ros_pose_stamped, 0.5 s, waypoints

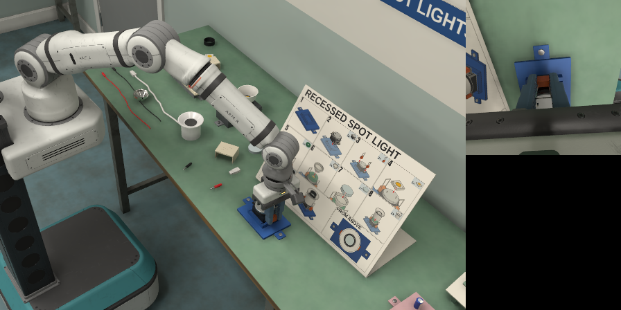R 341 -646 42, 0 -2 -100, -100 9 0, 18. Camera -342 -1278 1086, 48 56 -67, 78 -62 4
pose: {position: {x: 0.3409, y: -0.6460, z: 0.0416}, orientation: {x: 0.675, y: -0.738, z: 0.008, w: 0.009}}
gripper: {position: 0.0182}

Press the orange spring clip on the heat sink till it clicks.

pose: {position: {x: 0.3414, y: -0.6452, z: 0.0400}, orientation: {x: 0.672, y: -0.741, z: -0.003, w: 0.000}}
gripper: {position: 0.0000}
